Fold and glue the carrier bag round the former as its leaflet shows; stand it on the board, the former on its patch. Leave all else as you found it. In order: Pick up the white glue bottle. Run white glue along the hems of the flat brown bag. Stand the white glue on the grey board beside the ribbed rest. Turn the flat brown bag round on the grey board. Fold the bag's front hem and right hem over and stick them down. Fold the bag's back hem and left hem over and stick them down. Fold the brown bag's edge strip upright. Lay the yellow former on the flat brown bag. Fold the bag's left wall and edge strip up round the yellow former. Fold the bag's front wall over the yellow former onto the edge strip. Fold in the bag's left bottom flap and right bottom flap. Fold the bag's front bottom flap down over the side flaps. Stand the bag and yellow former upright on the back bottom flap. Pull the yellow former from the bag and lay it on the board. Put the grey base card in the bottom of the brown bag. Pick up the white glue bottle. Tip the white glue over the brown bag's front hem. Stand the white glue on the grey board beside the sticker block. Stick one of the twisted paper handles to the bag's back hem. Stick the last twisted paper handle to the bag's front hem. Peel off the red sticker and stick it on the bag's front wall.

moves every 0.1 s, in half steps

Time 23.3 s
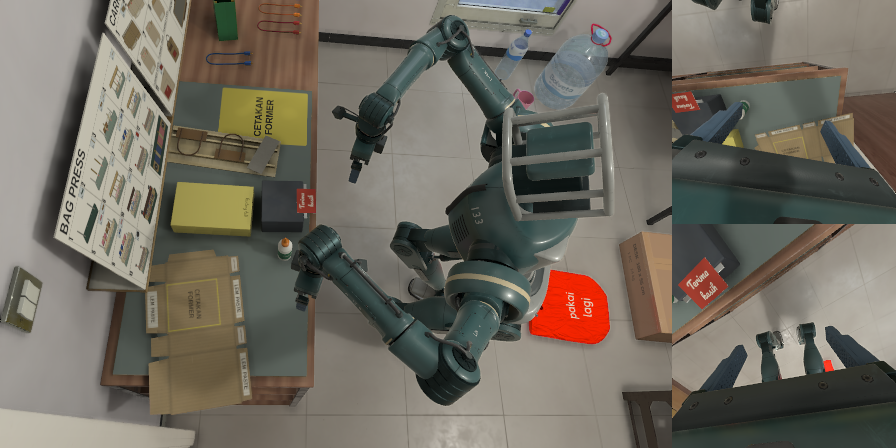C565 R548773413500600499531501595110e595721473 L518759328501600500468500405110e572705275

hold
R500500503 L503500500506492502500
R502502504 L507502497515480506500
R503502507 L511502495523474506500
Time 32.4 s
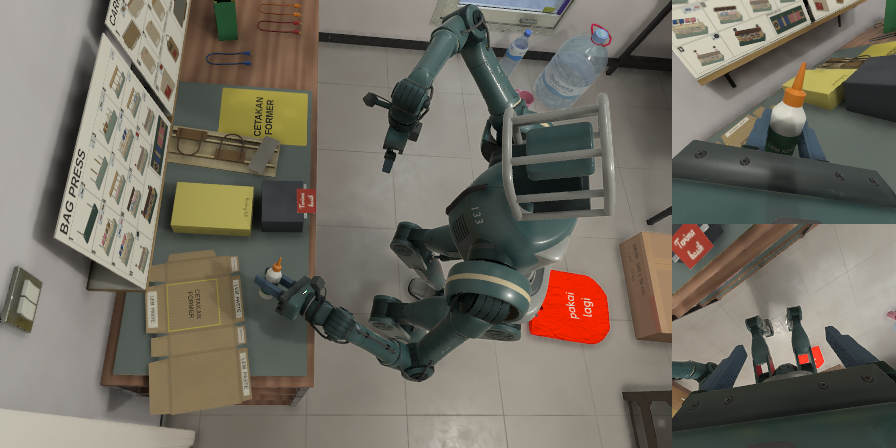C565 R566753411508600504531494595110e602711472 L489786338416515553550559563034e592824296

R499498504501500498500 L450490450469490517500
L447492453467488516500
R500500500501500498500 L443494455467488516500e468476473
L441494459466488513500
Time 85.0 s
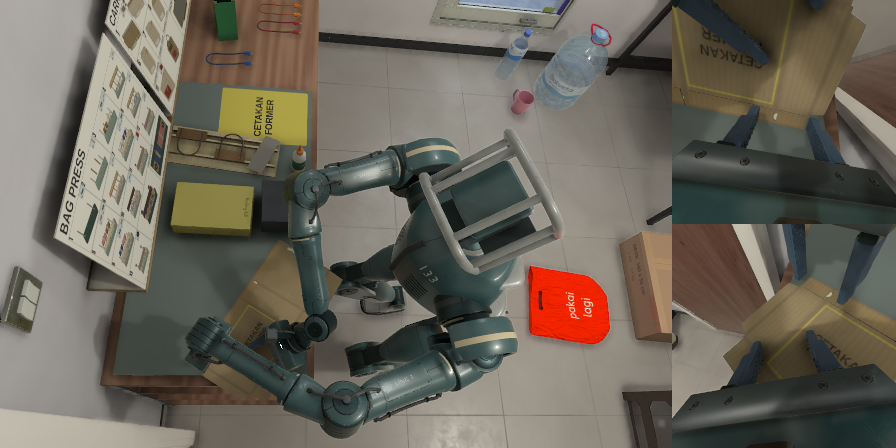C565 R487809289430564467458501591060e513740374 L465807296498600504450503413066e533743262

L507514441500500490500
L505510469
L501506488500500497500
hold
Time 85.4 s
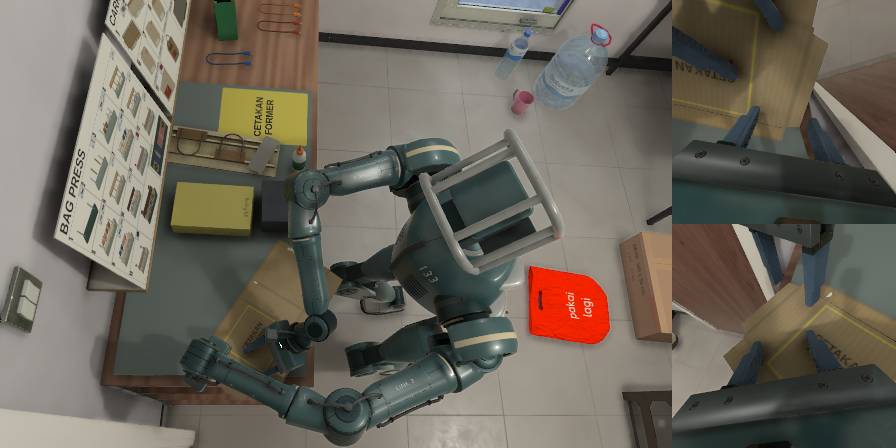C565 R487809289430564467458501591060e513740374 L466809288502600504450505413066e534744259

hold
L502514501
L503524502
L505520506
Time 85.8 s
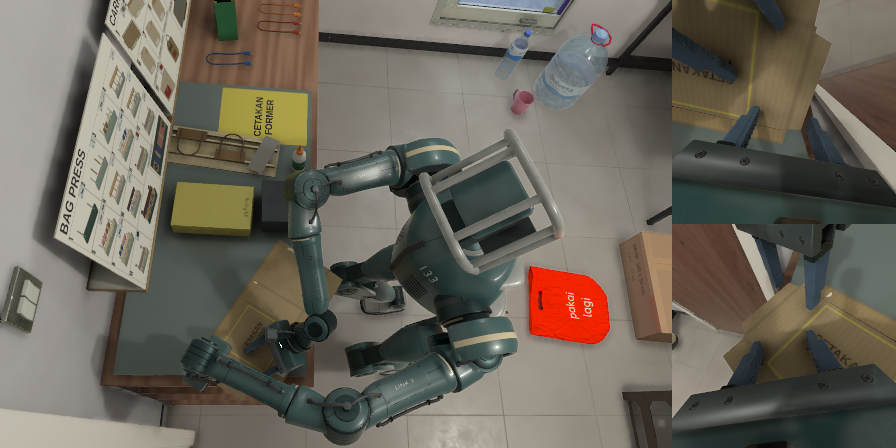C565 R487809289430564467458501591060e513740374 L466811289503600504450505413066e534745259

L506508509
L504498508
L501492506
L503492507
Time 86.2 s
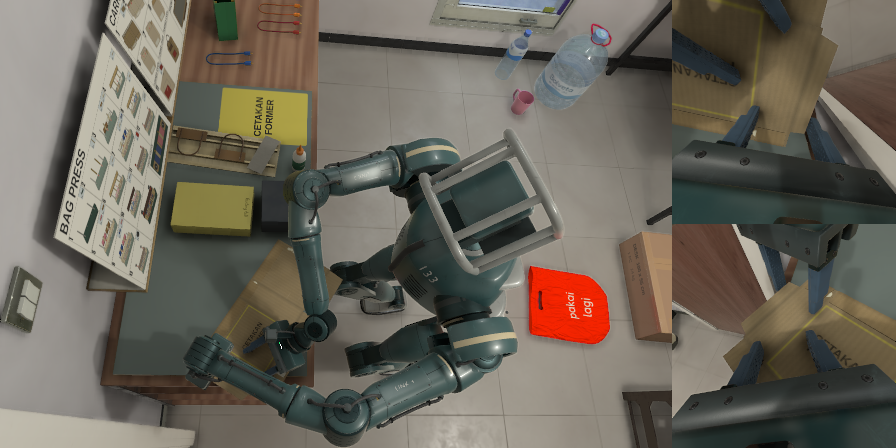C565 R487809289430564467458501591060e513740374 L467811290502600504450504413067e534745259

L503492507
L505492511
L506492512
L509494516
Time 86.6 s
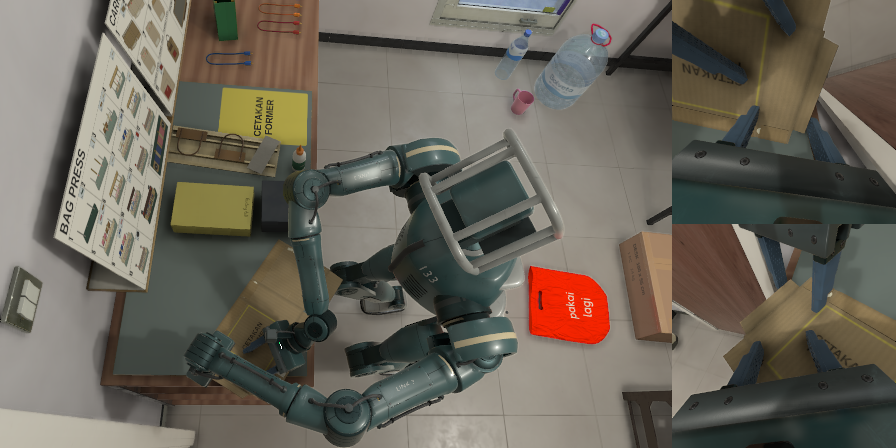C565 R487809289430564467458501591060e513740374 L468809291502600503450504413067e535744259

L509500519
L511506522
L511510522
L511516520
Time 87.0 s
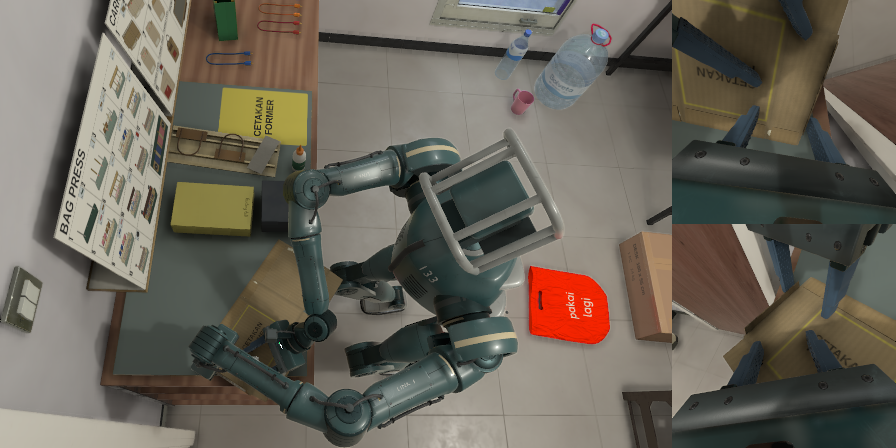C565 R487809289430564467458501591060e513740374 L470809295502600503450504413067e535743259

L509520516
L504516508
hold
hold
